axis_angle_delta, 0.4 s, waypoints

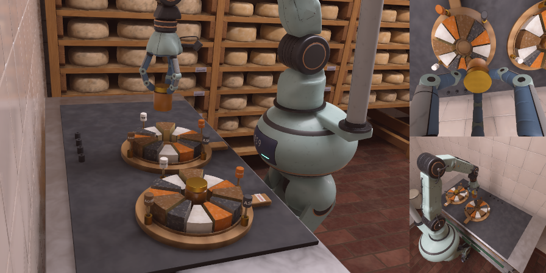R 418 8 1045, 0 1 -100, 61 79 1, 44, tips 0 -31 145, 26 15 145, -26 15 145. Base. Camera 699 1046 1359, -34 -85 -39, -94 34 8

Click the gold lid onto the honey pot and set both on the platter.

position: -3.1 -5.4 -7.2; rotation: -0.74 0.54 -0.41 0.5; gripper: 3.0; thumb: 0.0 2.3 -1.0; index: -2.8 -1.7 -1.6; middle: 2.7 -1.6 -1.5
base: 0.0 0.0 0.0
